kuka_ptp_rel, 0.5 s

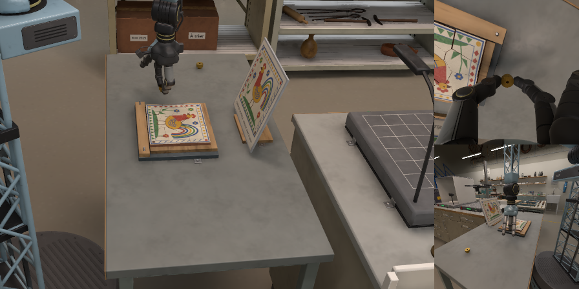R joints -1 60 5 119 -33 1 -38, 571 63 78, 1 6 -100, 27 96 6, 23, tips 0 -22 176, 30 125 156, 0 23 180, -30 127 155. Torso joints 761. Base. Camera -433 -1253 1013, 57 58 -58, 75 -66 7

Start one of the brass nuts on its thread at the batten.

PTP_REL {A1 0.44, A2 0.35, A3 0.43, A4 -0.68, A5 -0.11, A6 0.68, A7 -0.12}
GRIP(7.9)
SET_base({forward -79.2, left -0.1, turn_left 0.03})
